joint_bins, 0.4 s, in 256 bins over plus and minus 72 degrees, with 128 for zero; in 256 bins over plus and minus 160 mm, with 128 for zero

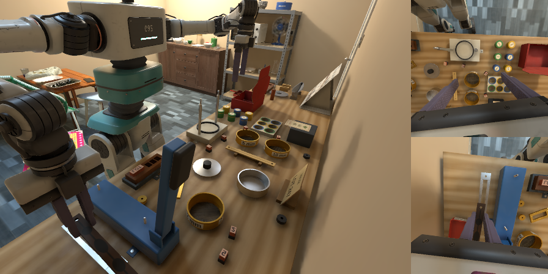R joints 67 95 -81 100 90 -77 19, 333 -542 128, -1 1 -100, 23 97 1, 23. L joints 94 46 -76 101 96 -105 56, 458 224 293, 0 0 -100, 0 100 0, 128. Torso joints 407. Base. Camera 658 -700 524, -30 80 -52, 92 38 5

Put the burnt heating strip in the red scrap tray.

138 103 125 77 130 121 105 23 128 128 128 128 128 128 128 255 130 128 128 128
